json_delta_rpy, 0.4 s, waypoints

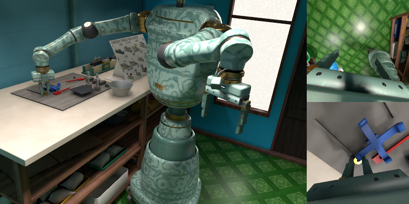R 552 -492 23, 0 1 -100, -99 13 0, 23. L 410 555 269, 0 0 -100, 0 -100 0, 110. Base. Camera 1013 939 603, -61 -69 -39, -77 64 7

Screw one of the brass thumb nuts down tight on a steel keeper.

{"right": {"position": {"x": -1.2, "y": -0.7, "z": 23.7}, "rotation": {"roll": -0.1, "pitch": -0.2, "yaw": 0.4}, "grip": 0.00}, "left": {"position": {"x": 0.2, "y": 0.3, "z": 0.4}}, "base": {"forward": 0.3, "left": 0.1, "turn_left": 0.0}}
